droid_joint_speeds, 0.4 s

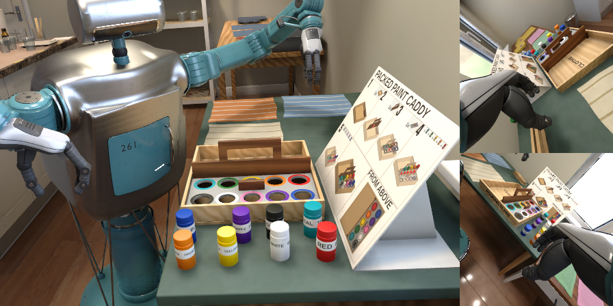R joints 92 85 -42 116 120 -86 -16, 424 -324 192, -6 4 -100, 57 82 0, 49, tips 15 15 124, 21 79 125, 4 79 126. L joints 119 95 -68 105 118 -90 -27, 421 437 202, 1 0 -100, -71 71 -1, 59, tips 15 -10 124, 21 -84 126, 4 -84 125. Torso joints 138. Base. Camera 1073 -535 518, -65 63 -42, 72 69 -7

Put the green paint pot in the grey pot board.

[0.00, 0.00, 0.00, 0.00, 0.00, 0.00, 0.00, 0.49, 0.000, 0.000, 0.000, 0.000, 0.000, 0.000, 0.000, 0.000, 0.000, -0.08, -0.17, -0.02, -0.20, -0.17, 0.09, -0.02, 0.38, 0.000, 0.000, 0.000, 0.000, 0.000, 0.000, 0.000, 0.000, 0.000, 0.000, 0.000, 0.000, 0.000]
